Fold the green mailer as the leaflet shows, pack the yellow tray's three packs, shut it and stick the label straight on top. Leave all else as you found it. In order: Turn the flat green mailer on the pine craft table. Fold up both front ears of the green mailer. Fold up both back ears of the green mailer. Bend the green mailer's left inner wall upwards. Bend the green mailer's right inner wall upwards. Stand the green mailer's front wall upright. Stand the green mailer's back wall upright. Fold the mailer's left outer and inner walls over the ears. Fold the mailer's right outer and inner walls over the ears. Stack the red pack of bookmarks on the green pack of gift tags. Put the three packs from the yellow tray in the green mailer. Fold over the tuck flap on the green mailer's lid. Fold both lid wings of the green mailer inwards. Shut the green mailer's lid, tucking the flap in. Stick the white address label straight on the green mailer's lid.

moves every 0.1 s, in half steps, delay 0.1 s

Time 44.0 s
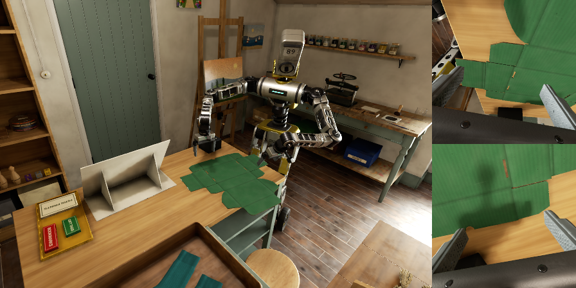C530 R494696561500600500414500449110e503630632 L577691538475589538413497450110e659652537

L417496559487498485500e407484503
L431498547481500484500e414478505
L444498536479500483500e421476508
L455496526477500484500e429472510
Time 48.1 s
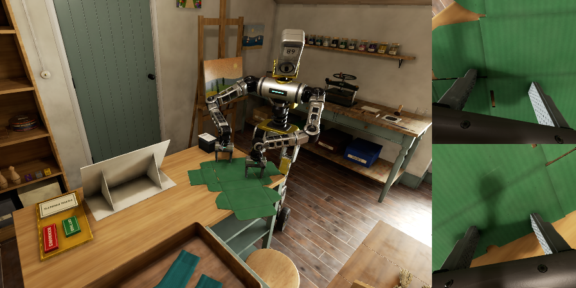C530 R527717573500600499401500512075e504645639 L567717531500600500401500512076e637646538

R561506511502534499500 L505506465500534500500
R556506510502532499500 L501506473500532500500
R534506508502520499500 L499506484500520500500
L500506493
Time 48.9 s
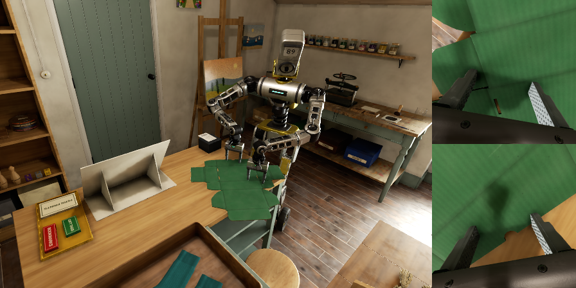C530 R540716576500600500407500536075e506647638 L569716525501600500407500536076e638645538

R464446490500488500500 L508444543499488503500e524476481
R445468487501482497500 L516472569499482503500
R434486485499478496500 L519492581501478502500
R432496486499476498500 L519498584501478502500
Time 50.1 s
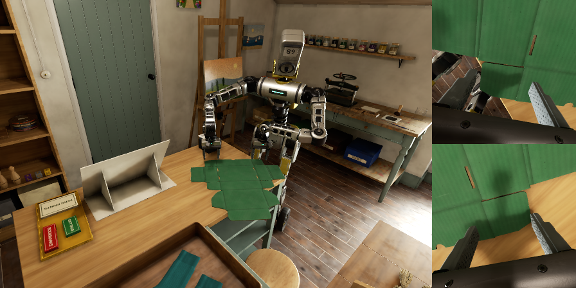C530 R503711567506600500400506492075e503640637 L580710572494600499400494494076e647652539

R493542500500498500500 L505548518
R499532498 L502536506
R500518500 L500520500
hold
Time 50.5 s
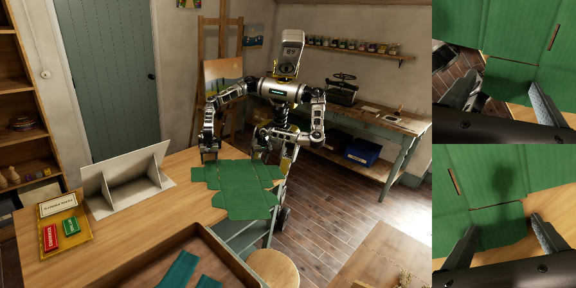C530 R502717567506600500401506491075e505643636 L581717574494600500401494492076e647656541

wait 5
L499500498
hold
hold
hold
R508500502 L492498498
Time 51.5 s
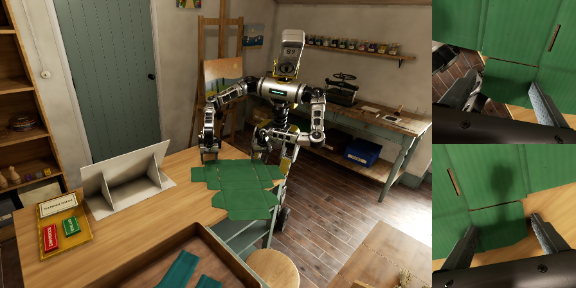C530 R502718567505600500401505491075e505643636 L580717574494600500401494492076e647656541

R518500505 L486496497
R524498510500506500500e493494512 L499496491500506500500
R524498517500514500500 L516496484500514500500
R532498522501518497500 L526496475500518500500
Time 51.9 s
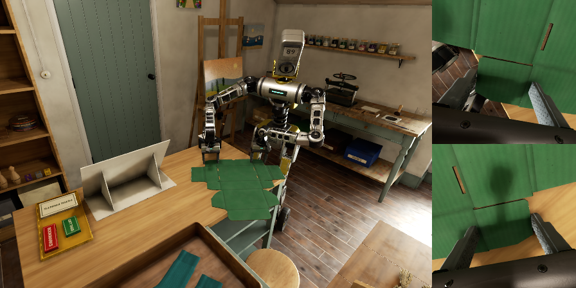C530 R505717569505600500400505495075e503642639 L580717573494600500400494495076e648655540

R537500526501522497500 L531498471500522500500
R542500527499524498500 L534500465501524502500
R548500528499526498500 L533500460501526502500
R554500529501528497500 L534500455500530500500e544472482
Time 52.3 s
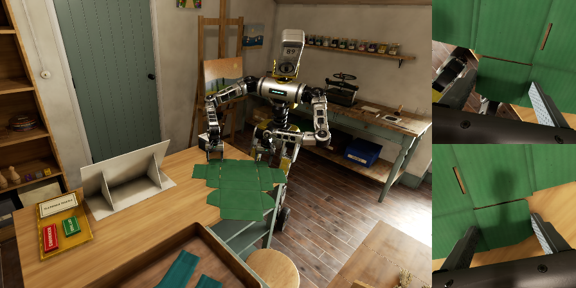C530 R512717574505600499401505509076e502643643 L586717567495600501401495509076e655652538

R555500528501530497500 L535498452501532502500e544468482
R559500525502530499500 L532498451501532502500
R559500523500530500500 L528500452499530503500
R556500522499530498500 L522500454499530503500
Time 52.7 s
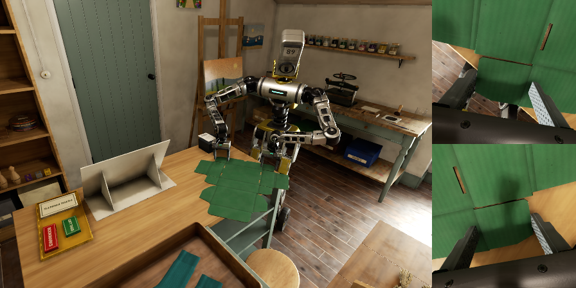C530 R524717580504600498406505533076e501645649 L595717555495600502406495533076e666646534

R552500520499528498500e501506509 L517500457501528502500
R547500519501526497500e502504506 L510500464500526500500
R540500519501522497500 L504500471500524500500
R533502516499520498500 L500502476501520502500
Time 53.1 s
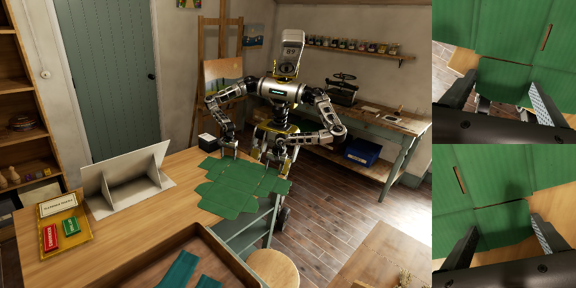C530 R534717585504600497414505551076e502646650 L598717546496600503414495551076e669642533

R525502512499516498500 L498504482501516502500
R516500506499510498500 L497502492501510502500
hold
hold
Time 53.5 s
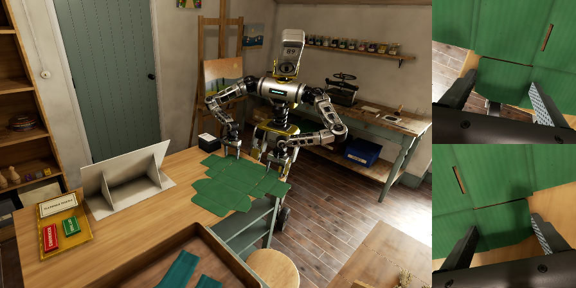C530 R538717587504600496420505560076e502648651 L598717543496600504419495559076e669642533

hold
R497504499 L502504499
R494506502 L505506497
L505506497
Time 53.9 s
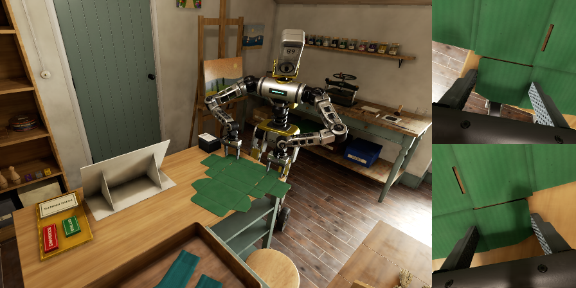C530 R538717588504600496420506559075e502648652 L599717543495600504420494559075e670642533

hold
hold
R501506494 L495504503
R508502490 L490500507
R509492489 L488490508
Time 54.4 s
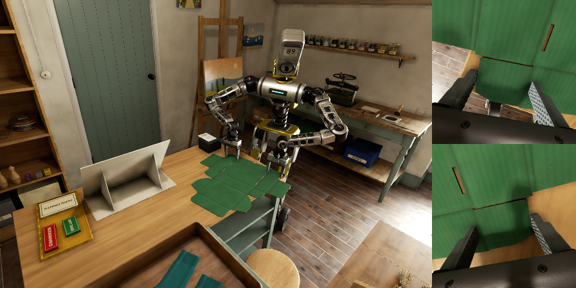C530 R538717588504600497420505560075e502648651 L599717543496600504419494559076e670642533

R509482489 L491480508
R510474490 L491474511
R510472490 L488474511
R510474490498498497500 L488476511
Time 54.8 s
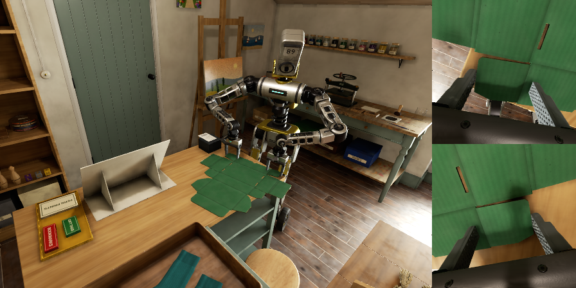C530 R539714587503600497420504560076e502647650 L598713543497600503419496559077e669640532

R509478492 L490478510
R497490499494498495500 L501490502505502507500
R484504509490500490479 L515504490507502510479
R474518518492500488500 L525520483507500510500
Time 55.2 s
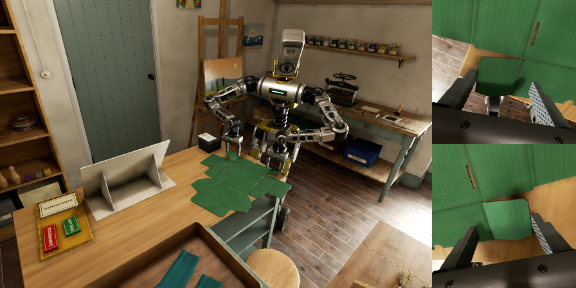C530 R539711587505600496419506559075e501646651 L597710543495600504420494559076e670639532

R472528519494500492472 L528528481506500508461
R477530516 L523530484503500505500
R485524510 L515524490
R498514501 L502516499
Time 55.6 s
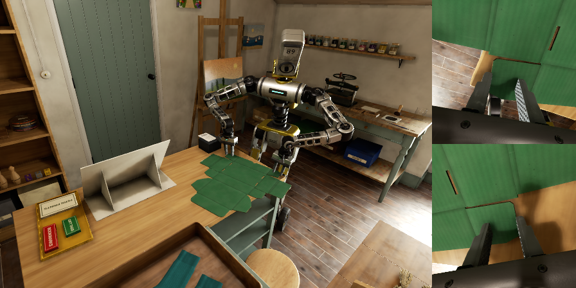C530 R534716590511599492420513559036e500645659 L603715540489599508420487559035e678640534

R508504494499500498500 L492504506501500502500
R510490493497500495500 L490488507503500505500
R507478493493500490500 L492476506507500510500e513486498
R509466492487500485500 L490466507511500517500
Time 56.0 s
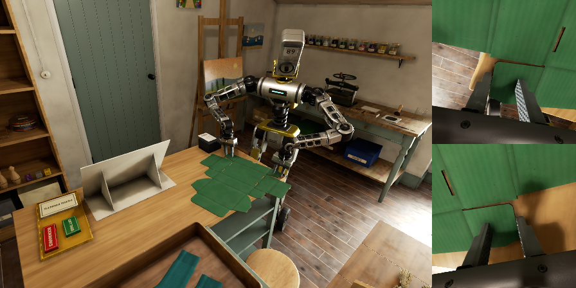C530 R534717590512599491420515559036e500646660 L602716540488599509420485559035e678641534

R514462488483500478500 L485464510517500522500
R520462486482498474500 L480462516520500525500
R528460481481498472500e494484523 L473460521521502527500
R532458476479500473500 L468460524519502528500
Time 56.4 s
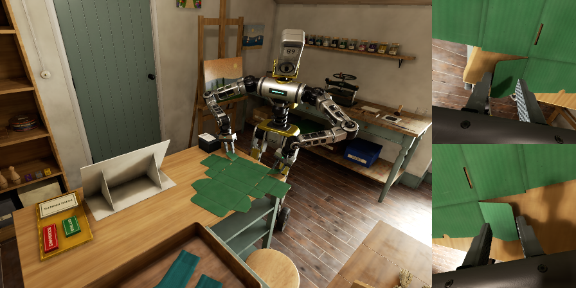C530 R536709588526595481424532556036e499643666 L600709541474595519423468556035e684638535

R535460474480500475500 L465462526518500526500
R541470472483500478500 L460470530517500522500
R543480468488500482500 L457480532514500517500
R545494467493500490500 L455494533
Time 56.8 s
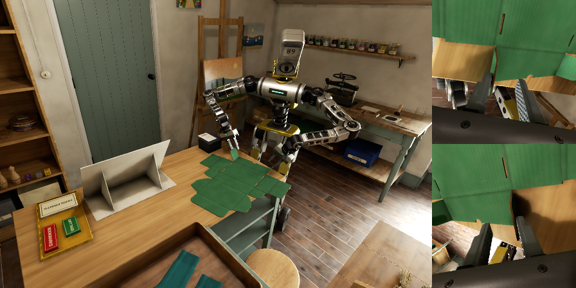C530 R544701583542585468431553550036e499642668 L593701547458585532432447550035e686639536

R545506467 L455506533502500503500
R543518468 L457516532
R540526470 L460526530e461516495
R533534477 L468534524
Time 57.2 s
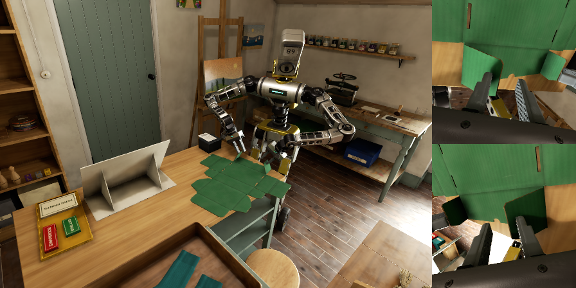C530 R554702576546582466434557548036e501647660 L583701554454582534434443549035e679643535

R525536483 L475536517
R517536489 L483536511
R512530492 L488530508
R507518495 L495518503
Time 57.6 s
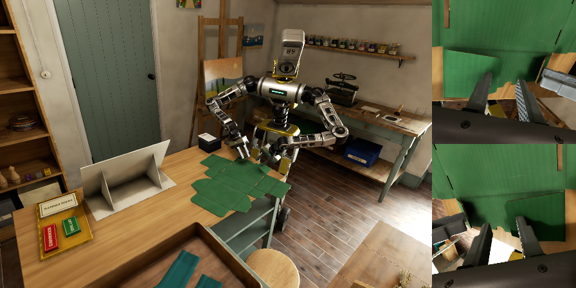C530 R559709572546582466434557548036e504652655 L577709558454582534434443549035e672647535

R501502497 L497502502
R502470499502500503500 L498470501498500497500
R502438499505500507500 L498438501495500493500
R500422500508500512500e484462472 L500422500491500487500
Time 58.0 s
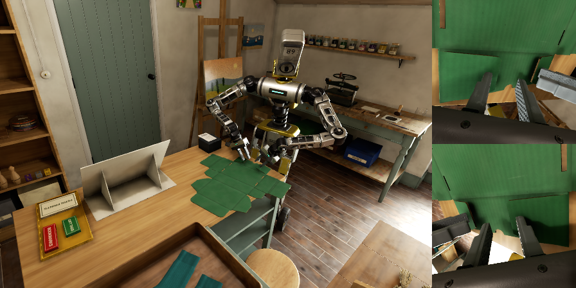C530 R560707571545583467433555549036e504651653 L576707559456583533433444549035e671645534

R493424497513500515506 L498424494489500483507
R462442480514500517500 L491442458486500483500
R427462460512500518508 L485464418486500483507e463458484
R408486454512500518500 L484486399488500482500
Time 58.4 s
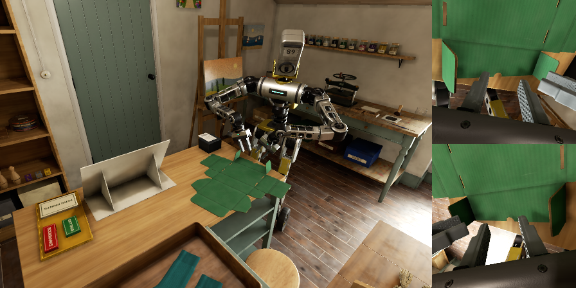C530 R557694569536589473428545553042e502645647 L576693555464590526428455553042e667639531

R405502453514500517507 L485502396488500482508
R406520458514500517500 L488520397488500482500
R406532458512500518508 L490534397488500482508
R407538460511500517500 L490540397487500485500
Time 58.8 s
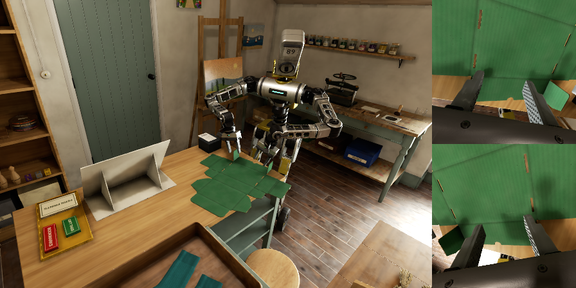C530 R537693560524596483423529557057e503640638 L572693533477596518423471556057e657634530

R408540461511500517508 L489540399487500485507
R411538462510500518500 L489540403487500485500
R414538462510500518503 L491540409487500485503
R432550471507500514500 L494550427489500488500
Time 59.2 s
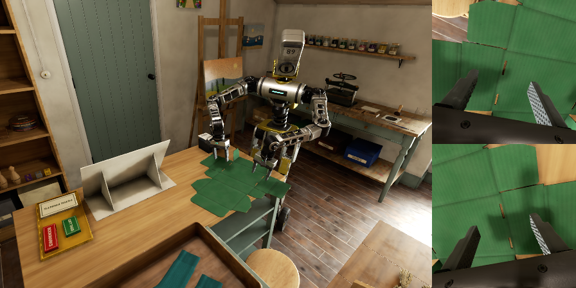C530 R517702551512599491420515558073e508639627 L570702512489599510420485558072e642635532

R452564479505500511500 L495564447492500491500
R475566488 L498566472493500497500
R491554497 L499554491494500502500
R498532501 L502534499
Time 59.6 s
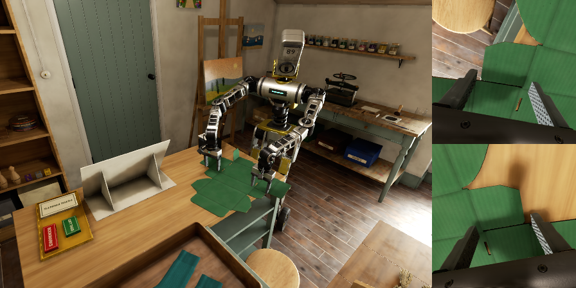C530 R506714546505600496419506559076e516642617 L569713500495600505420493559075e627639540

hold
hold
hold
R511502488 L489500505
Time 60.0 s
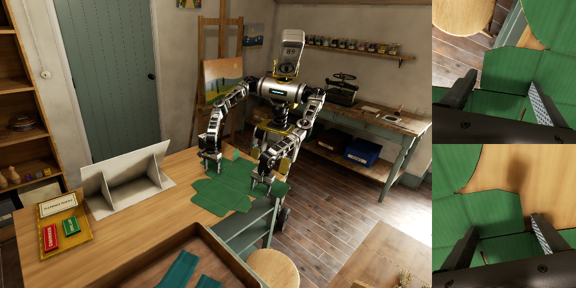C530 R506717546505600496419506559076e517644617 L569718500494600503420494559075e626641541

R520500479 L478498510
R518492480 L482490510502500499500
R510482490e495484493 L488480508
R513474491499498498500e493482497 L488474508503500501500
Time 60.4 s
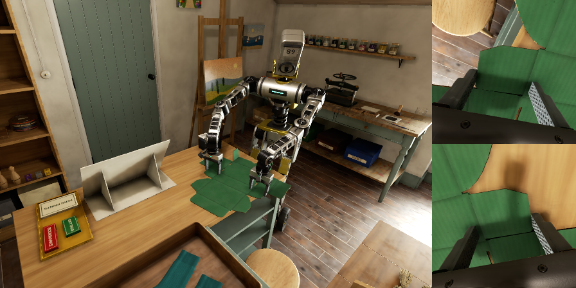C530 R507717544504600497420505559077e520643614 L567716500496600503419495559076e623640543

R513472491 L490476510
R513474491 L488476511
R512476492 L490478510
R500488500494500492500 L500490500505502507500
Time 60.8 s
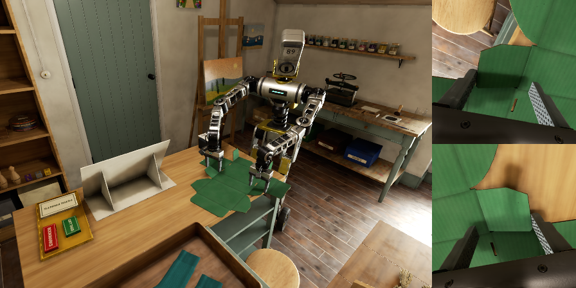C530 R508711544503600497419504559076e517640615 L566710501496600503419495559076e625637541

R487504509492500488479 L515506490507500510479
R475520517493500490500 L526520482507500510500
R472526519494500492479 L530528480506500508472
R478530517 L522528483
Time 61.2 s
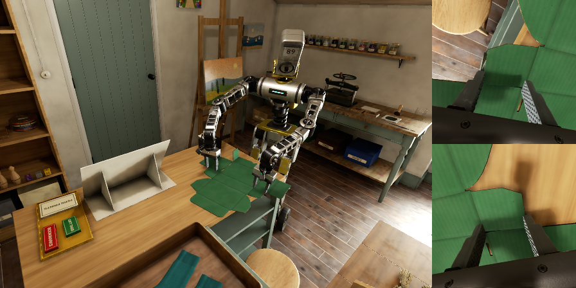C530 R504714547511599493420513558035e515642619 L571714498490599507420487559035e629640539

R485524510 L515524490503500501500
R498514501 L500514500
R510504493 L490504507
R510490493495500496500 L490490507503500505500
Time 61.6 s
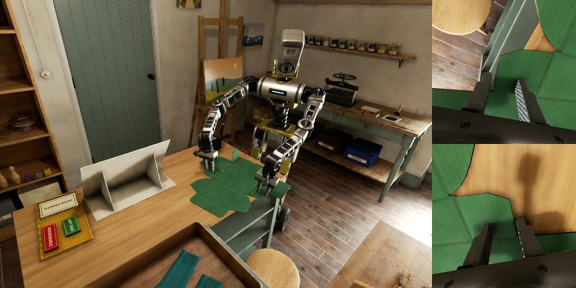C530 R503717547511599492420514558035e516643619 L572717498489599509420486558036e627641541

R508476494492500491500 L493478505507500510500e525488483
R510466493489500483500 L488466508511500517500
R514462488484500477500 L485462510515500521500
R521462485482500474500 L480462516518500526500
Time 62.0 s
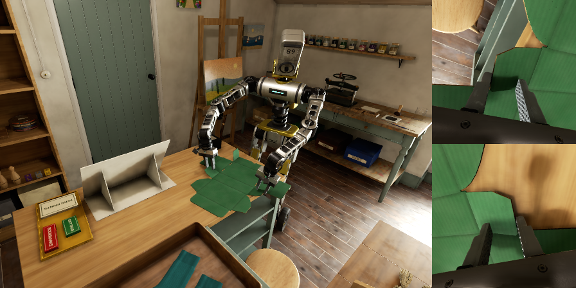C530 R504712547519597486422524557036e513643622 L571712498481597514421476557036e631639538

R528460481479498473500 L473460521519500528500
R535458476479498473500 L466460525521500527500
R535460474482500474500 L465462526521500527500
R541470472484500477500 L460470530516500523500
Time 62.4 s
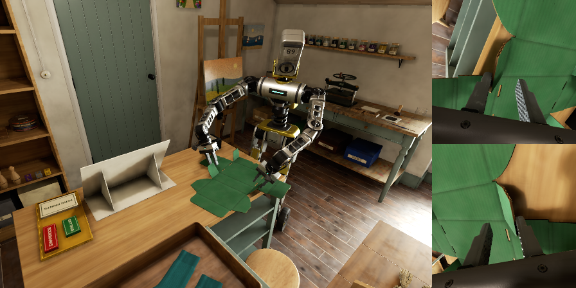C530 R511702542539587471429549551035e511644626 L564702503461587529429451551036e637639536

R545482470488500482500 L457480529511500517500
R548494467493500490500e513502484 L454494532507500510500
R545506467 L453506534
R543518468 L457518532
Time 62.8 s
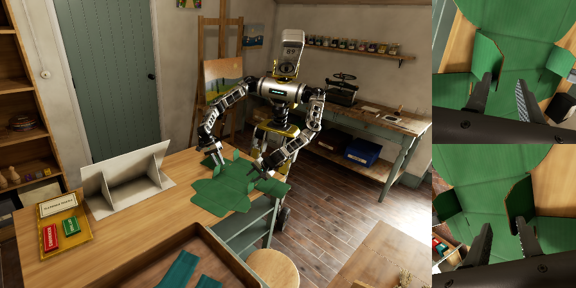C530 R521701535546582466434557548035e514645622 L554701510454582534434443548036e633641538

R538526471 L462528529
R532534476 L468534524498500501500
R526536482 L475536517495500503500
R518536488 L483534511493500505500
